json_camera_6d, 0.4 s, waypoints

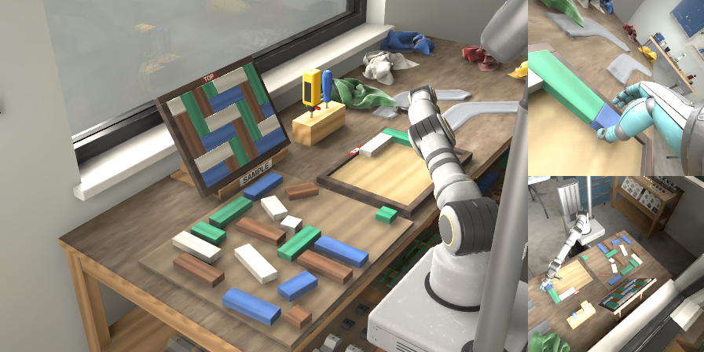R 489 -107 1915, 2 82 57, 63 -46 63, 51, tips 13 7 105, 17 71 105, 3 72 106. Base. Camera 959, -3 -85 -52
{"arm": {"position": [0.489, -0.107, 1.915], "rotation": [-0.778, -0.345, 0.525, 0.628, -0.457, 0.630], "gripper": 0.051, "thumb": [0.013, 0.007, 0.105], "index": [0.017, 0.071, 0.105], "middle": [0.003, 0.072, 0.106]}, "base": [0.000, 0.000, 0.000]}

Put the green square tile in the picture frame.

{"arm": {"position": [0.450, -0.115, 1.848], "rotation": [-0.690, -0.394, 0.607, 0.723, -0.408, 0.557], "gripper": 0.052, "thumb": [0.013, 0.007, 0.105], "index": [0.017, 0.071, 0.105], "middle": [0.003, 0.072, 0.105]}, "base": [0.000, 0.000, 0.000]}
